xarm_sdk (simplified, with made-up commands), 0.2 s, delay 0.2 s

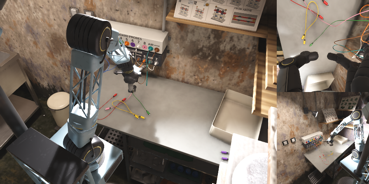R 606 77 257, 36 0 -93, 90 27 34, 25, tips 0 -25 157, 30 124 157, 0 23 160, -30 125 157. Base. Camera -249 -486 1239, 59 37 -72, 52 -85 -2
arm.set_servo_cartesian([605.6, 77.0, 256.8, 159.8, 5.8, 104.8])
arm.set_gripper_position(138)
arm.move_thumb(0.0, -25.2, 157.5)
arm.move_index(30.3, 124.4, 156.7)
arm.move_middle(0.0, 22.9, 159.8)
arm.move_ring(-30.3, 124.7, 156.8)
base.move(0.0, 0.0, 0.0)

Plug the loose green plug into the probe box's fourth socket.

arm.set_servo_cartesian([612.4, -6.7, 172.3, 170.2, 4.6, 76.9])
arm.set_gripper_position(137)
arm.move_thumb(0.0, -25.0, 157.5)
arm.move_index(30.3, 124.5, 156.6)
arm.move_middle(0.0, 23.6, 159.8)
arm.move_ring(-30.3, 124.9, 156.6)
